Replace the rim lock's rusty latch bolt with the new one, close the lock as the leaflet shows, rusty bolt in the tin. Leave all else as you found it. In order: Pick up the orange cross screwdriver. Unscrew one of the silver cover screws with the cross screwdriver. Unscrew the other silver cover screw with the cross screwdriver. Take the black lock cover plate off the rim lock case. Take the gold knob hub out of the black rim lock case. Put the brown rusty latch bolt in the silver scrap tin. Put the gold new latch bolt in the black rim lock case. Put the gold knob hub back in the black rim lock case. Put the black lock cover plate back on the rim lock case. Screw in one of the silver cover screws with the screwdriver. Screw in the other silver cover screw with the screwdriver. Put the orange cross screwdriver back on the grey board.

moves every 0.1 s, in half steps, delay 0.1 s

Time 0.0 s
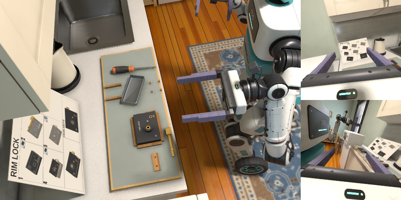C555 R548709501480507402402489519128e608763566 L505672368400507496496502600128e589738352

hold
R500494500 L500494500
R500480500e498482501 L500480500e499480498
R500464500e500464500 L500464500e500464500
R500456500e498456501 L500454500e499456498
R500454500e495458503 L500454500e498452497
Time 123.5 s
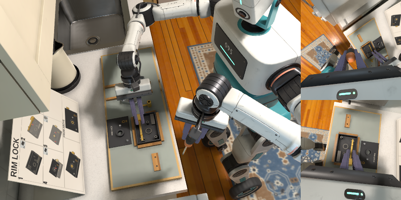C555 R467738392506591458401500485018e476690496 L512694347484598508405483527028e584644302

R532490581485500497533
R533504583485498497500
R528510567489498497500
R518508545494500497500
R510506522496500497500
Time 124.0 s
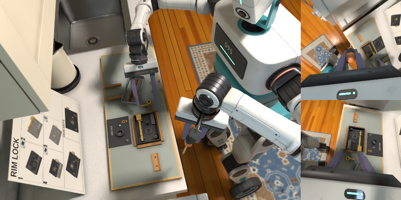C555 R475737412507585447401499485062e485693521 L512694348484598508405483527028e584644302

hold
hold
hold
R500502500500498500490
R498504501500498500478
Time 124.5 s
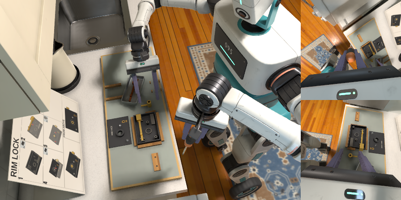C555 R476738413508584446401500485062e486694522 L512694348484598508405483527028e584644302

R497506499
R499508498
R500518500
R501528502
R500526500
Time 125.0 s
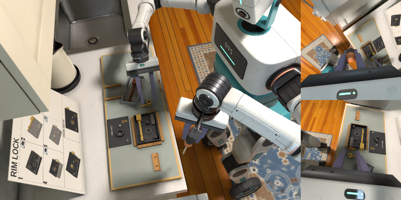C555 R476741413509584446401500484040e486695522 L512694348484598508405483527028e584644302

R500520500
R500510500
hold
hold
R500500500500500500460
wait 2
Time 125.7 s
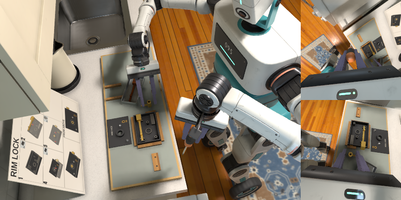C555 R475745413509584446401500484040e486696522 L512694348484598508405483527028e584644302

hold
hold
hold
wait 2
R500486500
R501472497
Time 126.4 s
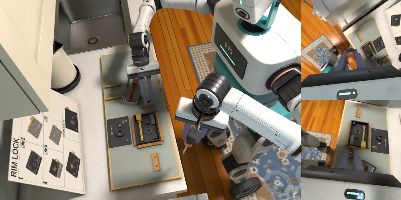C555 R476744413509584446401500484016e486696522 L512694348484598508405483527028e584644302

R499460482
R499456462
R498468435e467486438
R496484412
R497500405
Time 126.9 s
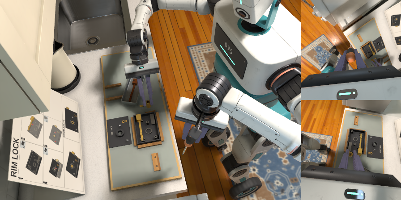C555 R475735402509584447401500484016e479693509 L512694348484598508405483527028e584643302

R496510408
R497514426
R499514450
R498508476
hold
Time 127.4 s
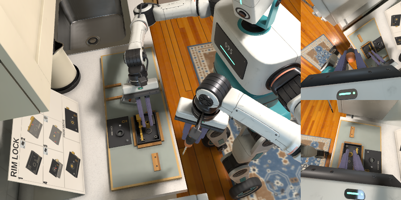C555 R475738383509584447401500484016e476694492 L512694347484598508405483527028e584644302

hold
hold
R500502500
R500506500
R500514500
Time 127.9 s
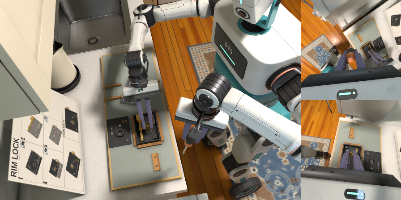C555 R475738382509584446401500484016e476695492 L512694348484598508405483527028e584644302

R500522500
R500522500500502500500
R500516500
R500508500
hold
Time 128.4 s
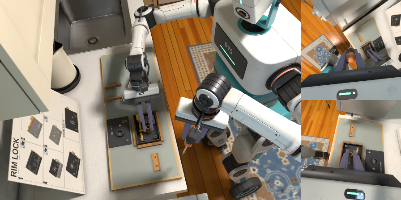C555 R475743382508584446401500485016e477697493 L512694348484598508405483527028e584644302

hold
R500504500
R500506500
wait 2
R501502502500500500520
hold
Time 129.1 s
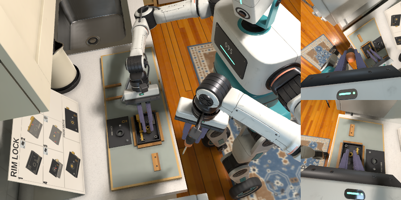C555 R475744382508584446401500485016e477698493 L512694348484598508405483527028e584644302

hold
hold
hold
hold
R499498498
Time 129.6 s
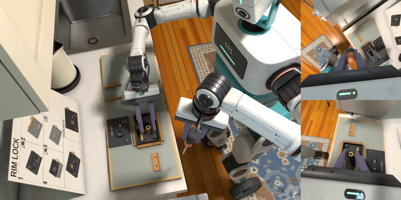C555 R475744382508584446401500485036e477698493 L512694348484598508405483527028e584644302

hold
hold
hold
R500488500
R498476501500500500509
R481468499
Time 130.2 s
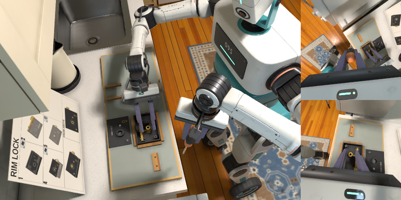C555 R475741382508584446401500485036e476696493 L512694348484598508405483527028e584644302

R458464499500500500516
R436474497
R420490497
R414504498
R417512496
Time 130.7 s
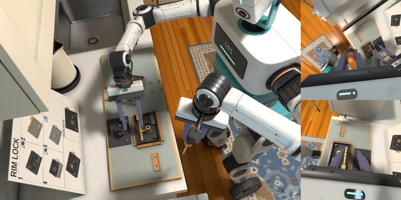C555 R457737382509584446401500485052e475693488 L512694348484598508405483527028e584644302

R436514497
R458514499
R479508500
hold
hold
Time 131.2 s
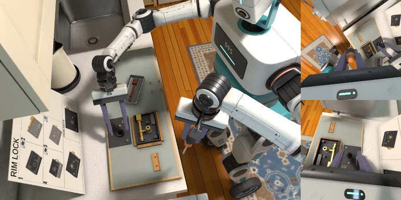C555 R446739381509584446401500485052e475693483 L512694348484598508405483527028e584644302

hold
R498510501
R498520501
R498530501
R500534500
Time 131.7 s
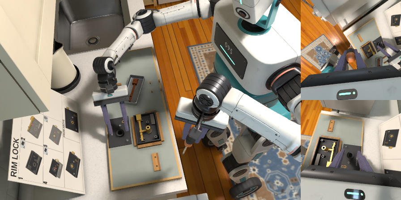C555 R446743381508584446401500485052e476695484 L512694348484598508405483527028e584644302

R502530499
R500522500
hold
R500504500
R500500500500500500460
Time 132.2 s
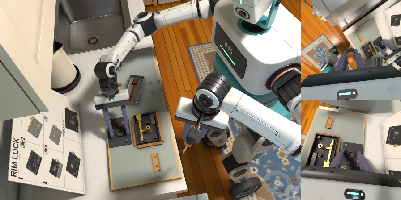C555 R446748381508584446401500485052e476697484 L512694348484598508405483527028e584644302

R500500500500500500460
R500500500500500500460
hold
R500500500500500500460
R500500500500500500490
R500500500500500500490
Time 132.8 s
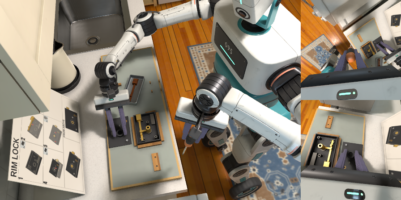C555 R446748381508584446401500485031e476697484 L512694348484598508405483527028e584644302

R500500500500500500490
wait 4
R500486500
R502468499
R504446500
R515438503
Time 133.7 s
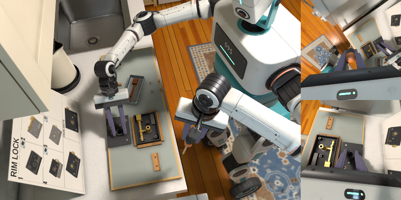C555 R446744381508584446401500485031e476695484 L512694347485598508405483527028e584644302

R547448501
R577466502
R596490503
R599504504
R582516502
